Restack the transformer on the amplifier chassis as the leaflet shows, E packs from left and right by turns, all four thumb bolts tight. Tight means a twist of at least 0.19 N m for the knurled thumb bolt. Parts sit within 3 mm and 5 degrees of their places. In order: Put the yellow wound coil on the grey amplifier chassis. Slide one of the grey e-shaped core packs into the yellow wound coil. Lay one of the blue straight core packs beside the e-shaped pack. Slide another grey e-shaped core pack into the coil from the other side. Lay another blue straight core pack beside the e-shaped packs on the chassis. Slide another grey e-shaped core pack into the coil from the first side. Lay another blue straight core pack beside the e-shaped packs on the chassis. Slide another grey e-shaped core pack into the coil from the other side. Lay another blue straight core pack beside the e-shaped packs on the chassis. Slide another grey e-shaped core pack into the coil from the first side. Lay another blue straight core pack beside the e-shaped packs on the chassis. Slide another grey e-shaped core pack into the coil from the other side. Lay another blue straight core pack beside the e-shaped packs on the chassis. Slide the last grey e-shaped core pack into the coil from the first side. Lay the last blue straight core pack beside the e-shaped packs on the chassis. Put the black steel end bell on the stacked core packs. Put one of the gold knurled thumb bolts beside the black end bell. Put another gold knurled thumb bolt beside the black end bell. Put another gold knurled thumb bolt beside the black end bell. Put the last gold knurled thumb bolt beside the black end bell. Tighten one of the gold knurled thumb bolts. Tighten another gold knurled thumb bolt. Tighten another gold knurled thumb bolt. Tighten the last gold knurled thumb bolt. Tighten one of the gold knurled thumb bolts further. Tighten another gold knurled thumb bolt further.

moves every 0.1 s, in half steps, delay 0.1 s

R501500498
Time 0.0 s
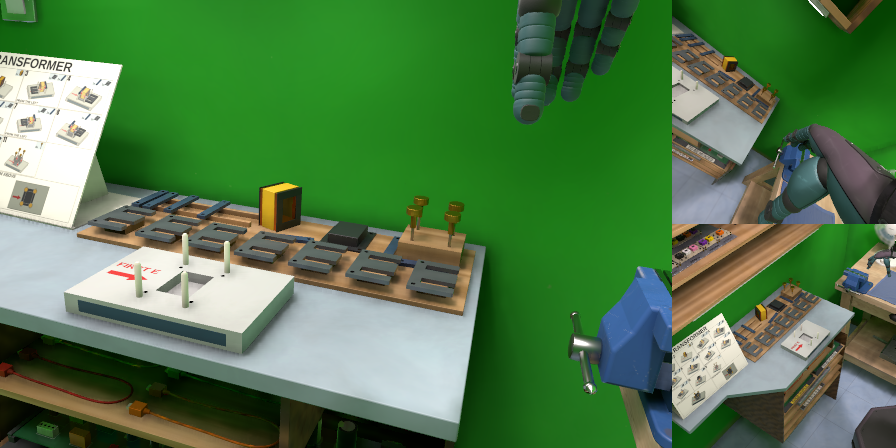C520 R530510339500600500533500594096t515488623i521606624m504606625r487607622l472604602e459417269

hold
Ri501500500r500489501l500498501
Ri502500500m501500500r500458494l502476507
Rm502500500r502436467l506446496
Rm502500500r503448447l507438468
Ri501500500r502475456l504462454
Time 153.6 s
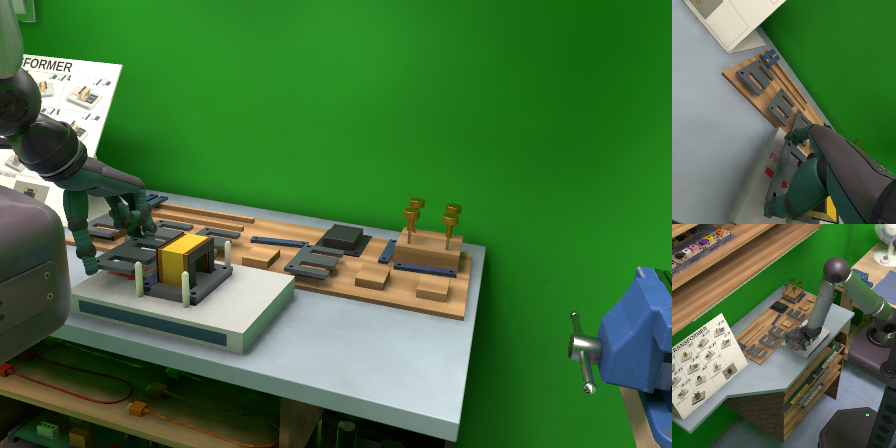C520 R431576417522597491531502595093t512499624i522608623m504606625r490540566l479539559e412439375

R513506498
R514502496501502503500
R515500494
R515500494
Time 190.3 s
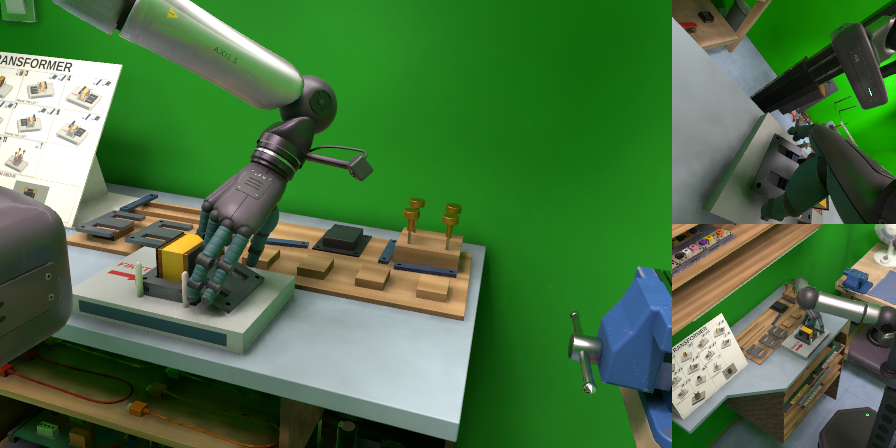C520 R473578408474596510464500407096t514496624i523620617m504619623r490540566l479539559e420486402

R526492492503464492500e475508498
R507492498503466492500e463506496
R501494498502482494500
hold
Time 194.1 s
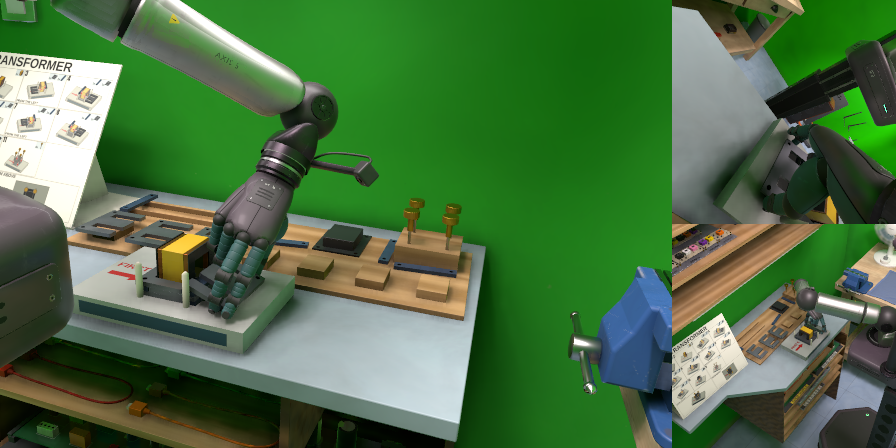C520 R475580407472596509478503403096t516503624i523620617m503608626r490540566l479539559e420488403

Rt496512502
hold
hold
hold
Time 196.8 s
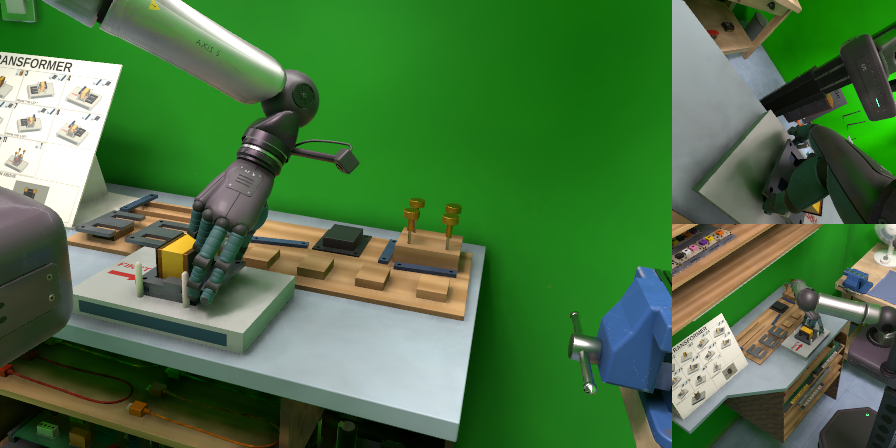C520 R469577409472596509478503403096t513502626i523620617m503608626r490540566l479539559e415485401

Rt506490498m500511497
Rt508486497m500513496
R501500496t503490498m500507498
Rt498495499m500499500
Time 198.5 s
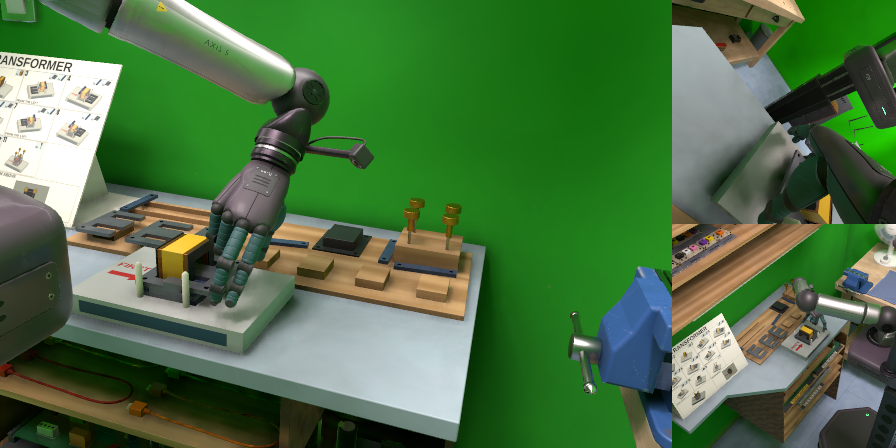C520 R476577407477597507481503402096t515487623i523620617m504615624r490540566l479539559e417487402

hold
hold
Rt500503501m500491502
Rt499509502m500486503
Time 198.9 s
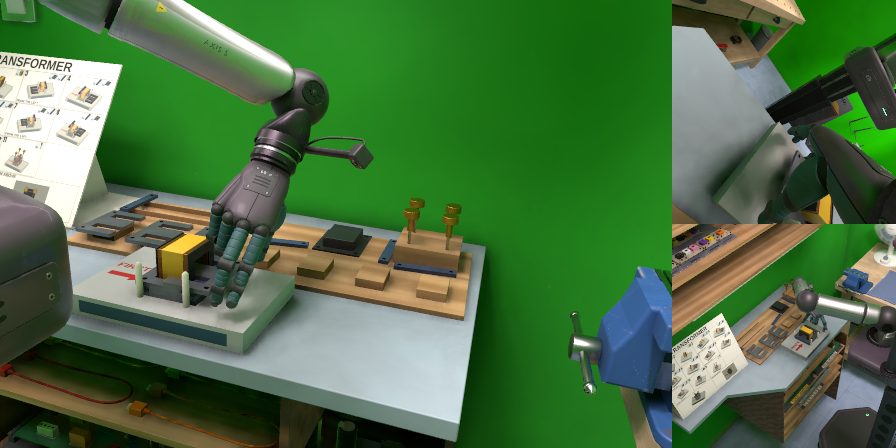C520 R476577407477597507482503402096t515487623i523620617m504615624r490540566l479539559e416487402

Rt498512502
Rt499512501m500491500
Rt500514500m500495499
Rt501513499m500496499
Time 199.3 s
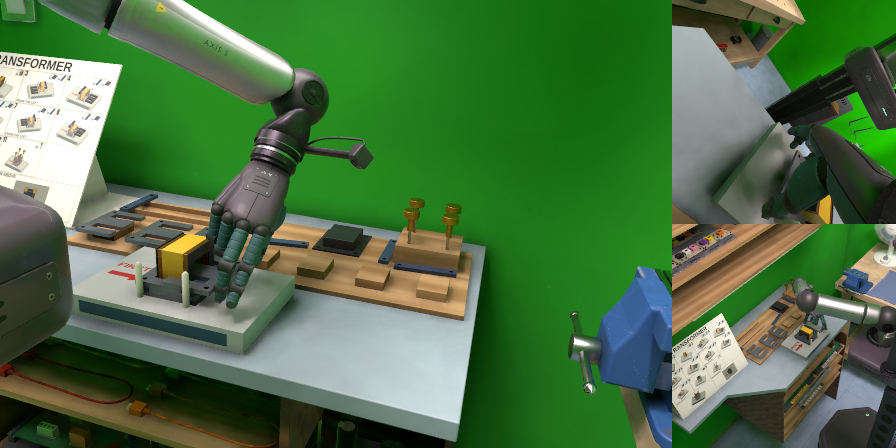C520 R476577407477597507482503402096t514499625i523620617m504601626r490540566l479539559e416487402

hold
hold
hold
hold
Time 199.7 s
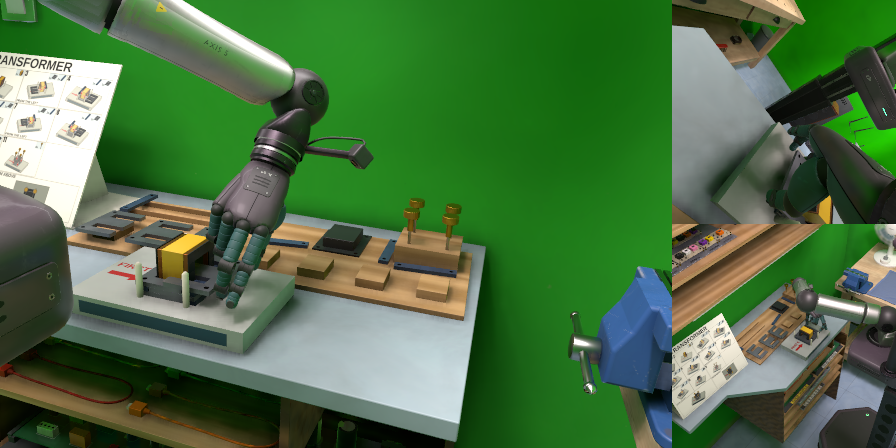C520 R476577407477597507482503402082t515512624i523620617m504598625r490540566l479539559e416487402

R496498499500502500500
R489498501
R482498504
R479498506498502499500
R479498506
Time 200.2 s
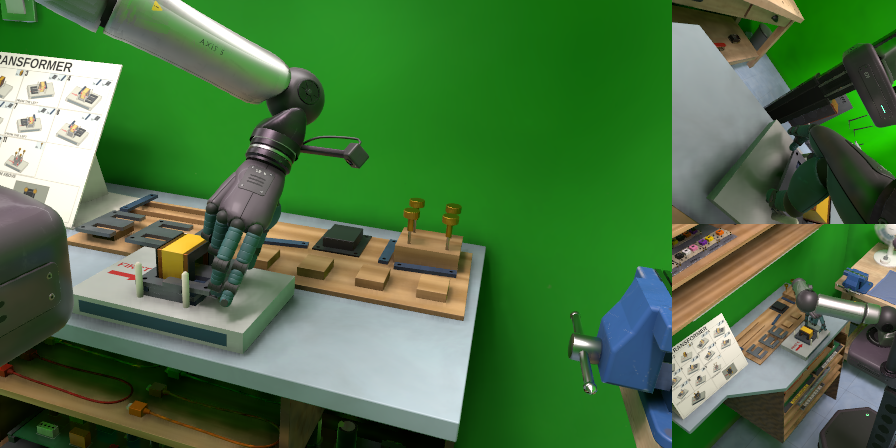C520 R474577408477597507481502402082t515512624i523620617m504598625r490540566l479539559e415487402

R480498504
R484498503499502502500
R489498501
R496498501
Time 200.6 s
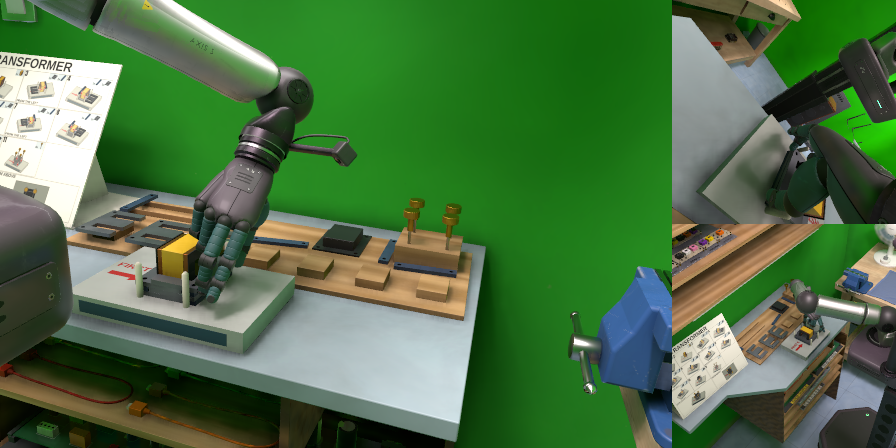C520 R470577409477597506480501402082t515512624i523620617m504598625r490540566l479539559e413486401

hold
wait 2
R510480495t500481500i501481508m502503500
R516460495500498500500t500479500i501486507m503510500
R508434507501484498500m502509500
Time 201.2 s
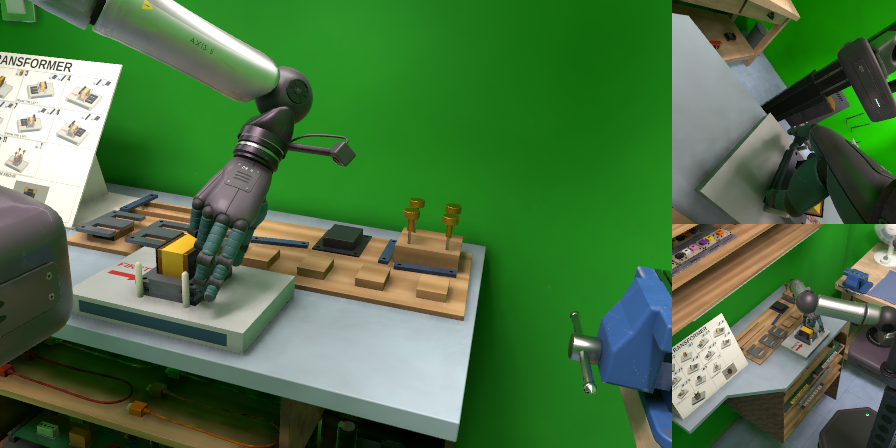C520 R470576409476597506480501402084t515509625i523617619m505598625r490540566l479539559e413486401

R489426526501464496500t500490498e461468483
R467442554504438495500e436482478
R454472575504418493500e424500476
R447492590504404493500e420510473
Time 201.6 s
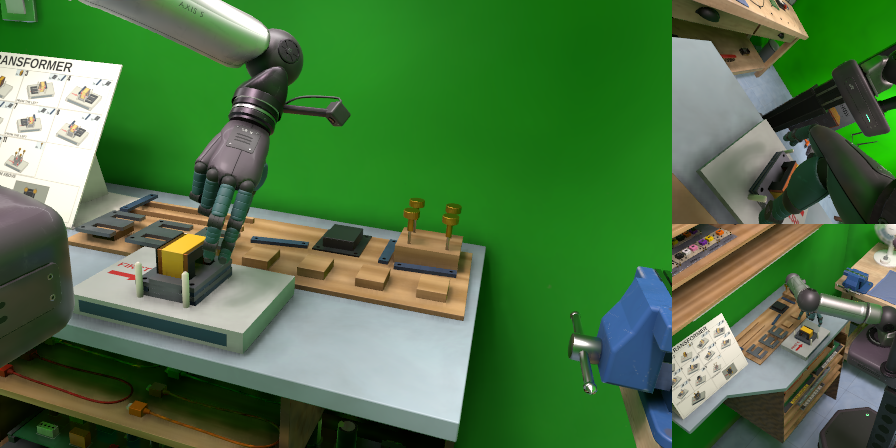C520 R469565413477597503499502400096t515489623i524606624m507607625r490540566l479539559e408480398

R445498593504400493500e423514472
R444498591504400493500
R445498589505400491500
R443500588505400491500
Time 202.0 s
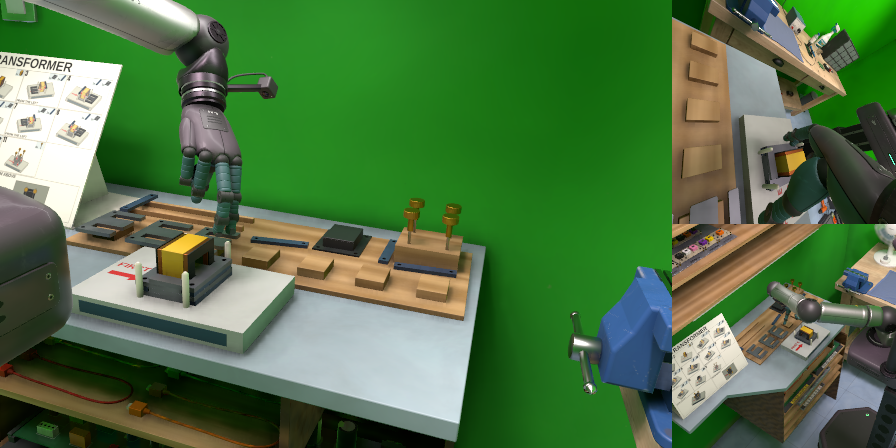C520 R460564429483598493556504417096t515488623i524606624m507607625r490540566l479539559e394482393

R444500591506400494500
R444500591508400496500e446502465
R445498589507400498500
R445498587509400499500
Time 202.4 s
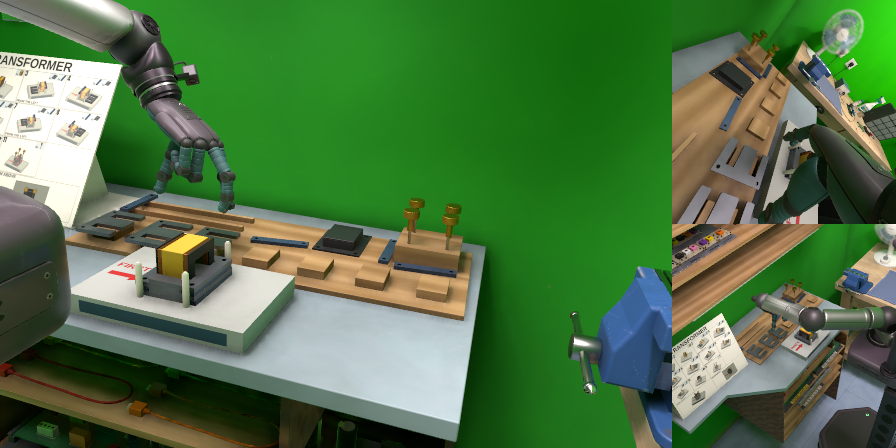C520 R450564446493599488594503466096t515488623i524606624m507607625r490540566l479539559e383482387

R445498587510400501500
R445498587509400503500
R447498588509400503500
R450498587509400503500
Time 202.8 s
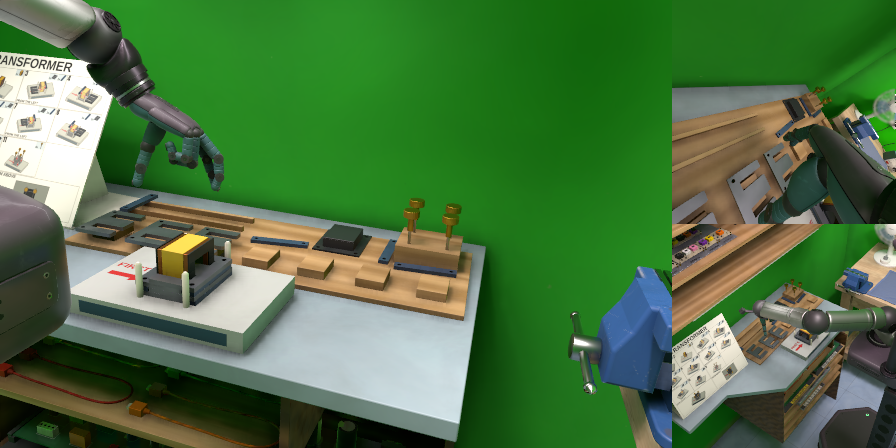C520 R440564462500600490596503528096t515488623i524606624m507607625r490540566l479539559e379478383

R450500587511400506500
R450504587510400508500
R450512585511404506500
R461536573509418505500
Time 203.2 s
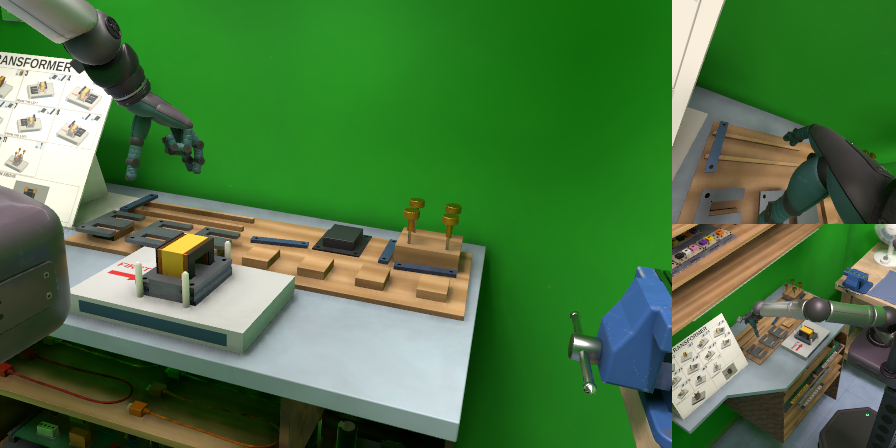C520 R430565479502600495561503579096t515488623i524606624m507607625r490540566l479539559e388468385

R469560555509438505500
R485568531505464504500
R494558513503482503500
R500534500
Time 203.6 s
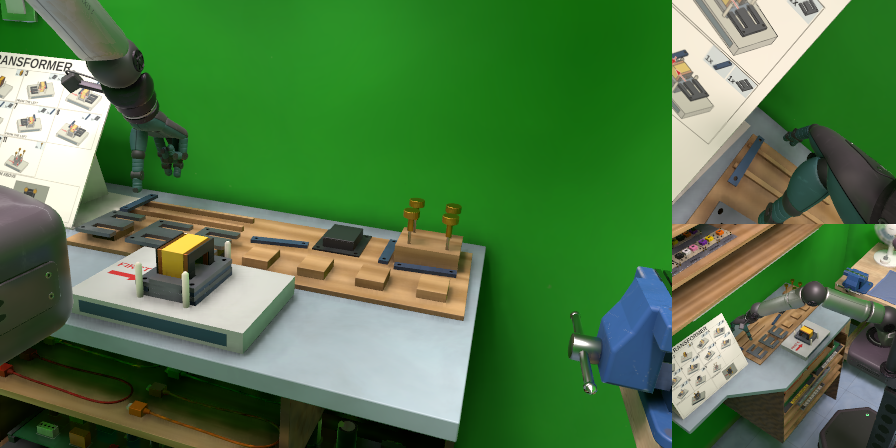C520 R423574490501600499523500597096t515488623i524606624m507607625r490540566l479539559e406468393

hold
R503502497
hold
hold
